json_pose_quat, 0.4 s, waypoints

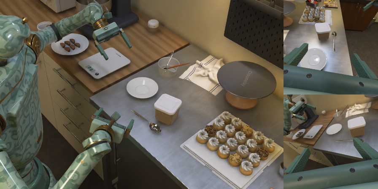R 489 -63 206, 16 94 -31, 96 -22 -18, 110. L 448 317 222, 59 -63 -49, -77 -63 -11, 110. Camera 639 -1011 1195, -5 74 -68, 100 8 2
{"right": {"position": [0.489, -0.063, 0.206], "rotation": [0.420, -0.666, -0.461, -0.411], "gripper": 0.110}, "left": {"position": [0.448, 0.317, 0.222], "rotation": [0.169, 0.769, -0.395, 0.473], "gripper": 0.110}}

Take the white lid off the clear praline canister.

{"right": {"position": [0.572, 0.016, 0.148], "rotation": [0.343, -0.700, -0.455, -0.431]}, "left": {"position": [0.561, 0.233, 0.168], "rotation": [0.108, 0.881, -0.314, 0.337]}}
